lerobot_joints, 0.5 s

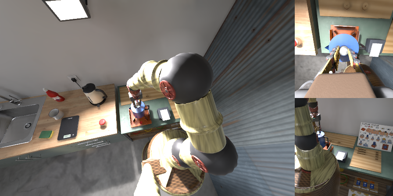R joints -30 -1 38 106 0 36 19, 421 229 1144, 0 0 -100, 19 -98 0, 30. Torso joints 424. Base. Camera 43 188 1899, 50 -6 -87, -11 -99 0
{"j1.pos": -30.2, "j2.pos": -0.6, "j3.pos": 38.4, "j4.pos": 105.5, "j5.pos": 0.2, "j6.pos": 36.3, "j7.pos": 19.1, "grip.pos": 22, "t1.pos": 424.4, "forward.pos": 0.0, "left.pos": 0.0, "turn_left.pos": 0.0}

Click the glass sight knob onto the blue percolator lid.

{"j1.pos": -30.2, "j2.pos": -0.6, "j3.pos": 38.5, "j4.pos": 105.5, "j5.pos": 0.1, "j6.pos": 36.4, "j7.pos": 19.1, "grip.pos": 32, "t1.pos": 424.3, "forward.pos": 0.0, "left.pos": 0.0, "turn_left.pos": 0.0}
